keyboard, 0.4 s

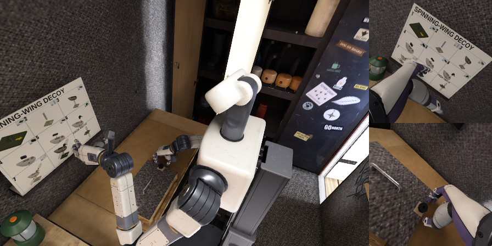R -65 970 775, -4 100 1, -96 -4 29, 45, tips 13 17 124, 24 76 125, 6 78 125, -10 41 58, -22 40 53. L -331 620 588, -25 36 90, 97 2 26, 96, tips 15 12 123, 21 -106 124, 4 -106 125, -13 -107 122, -28 -104 102. Base. Camera 1841, 4 65 76, 100 -7 0

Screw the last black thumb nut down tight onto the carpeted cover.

R> d60 r3 w63 i6 q4 j8 z2 index 1 -3 0 ring 0 -1 6 little 1 -2 4
